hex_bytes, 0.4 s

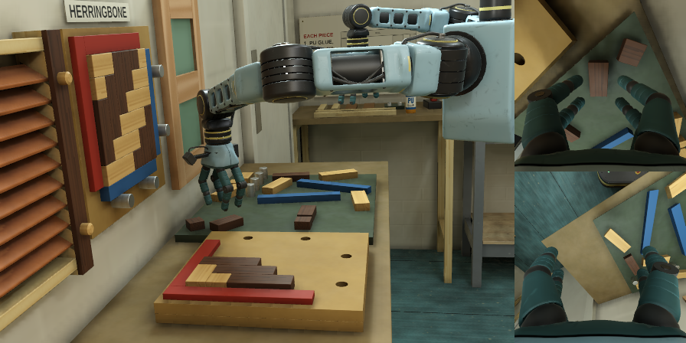R 276 213 1662, 0 100 0, -65 0 -76, 112, tips 19 -66 131, 19 66 131, -19 66 131, -19 -66 131. L -103 378 1268, -1 100 0, -63 0 78, 46, tips 18 31 131, 19 -31 131, -19 -31 131, -19 31 131. Base. Camera 462, -2 24 97, 100 7 0

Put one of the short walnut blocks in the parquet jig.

8008008008008008000008008008008008008008008008008008008007E87D69658187DC7E2947800800800800800800800800800800800800800800800
